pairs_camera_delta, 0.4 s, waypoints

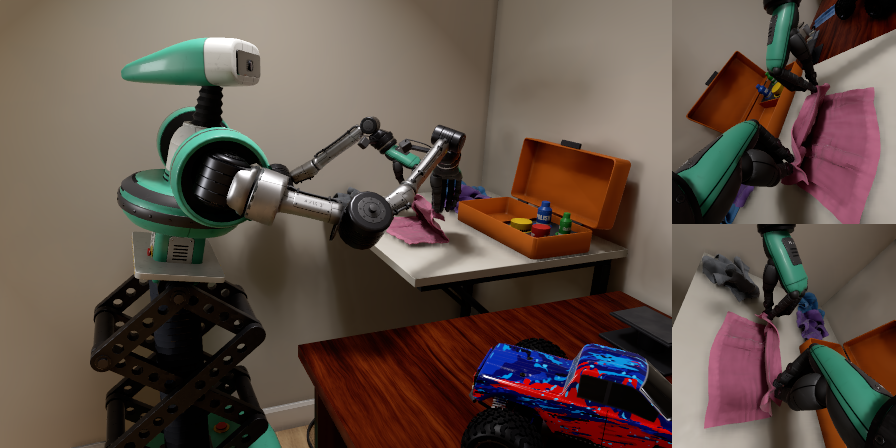R 265 -45 1471, -3 95 30, 22 -29 93, 0, tips 14 41 125, 23 50 126, 5 45 124, -12 47 122, -28 49 110. L 211 -92 1614, 13 93 35, -89 -4 45, 0, tips 14 -41 125, 22 -53 127, 4 -47 124, -13 -47 122, -27 -49 109. Base. Camera 498, 1 -95 -31

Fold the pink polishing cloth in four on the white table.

R: position x=-21 y=+15 z=-1 rotation rx=-2.0 ry=-4.3 rz=+4.1 grip=+1 thumb thumb_x=+2 thumb_y=+17 thumb_z=-6 index index_x=-2 index_y=-11 index_z=-4 middle middle_x=+0 middle_y=-2 middle_z=-1 ring ring_x=+0 ring_y=+1 ring_z=+0 little little_x=+0 little_y=+0 little_z=+0 | L: position x=-19 y=+14 z=-1 rotation rx=-1.3 ry=-1.5 rz=+2.7 grip=+1 thumb thumb_x=+3 thumb_y=-16 thumb_z=-6 index index_x=-2 index_y=+12 index_z=-4 middle middle_x=+0 middle_y=+2 middle_z=-1 ring ring_x=+0 ring_y=-1 ring_z=+0 little little_x=+0 little_y=-1 little_z=+0 | base forward=+0 left=+0 turn_left=+0.0
